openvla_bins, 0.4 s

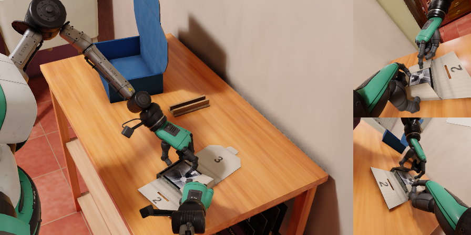R 40 238 1179, 6 51 86, 17 -85 49, 0, tips 33 78 94, 29 109 122, 5 40 64, -10 38 59, -22 37 54. L 13 140 1259, 16 82 55, -88 -13 46, 40, tips 15 -9 117, 15 -85 118, 6 -44 74, -10 -40 66, -22 -39 60. Camera 924, 0 -78 -62

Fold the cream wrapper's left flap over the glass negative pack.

128 129 129 128 128 128 0 128 128 128 128 128 128 128 128 128 128 128 128 128 128 128 136 125 117 129 145 146 77 128 128 128 128 128 128 128 128 128 128 128 128 128 128 128
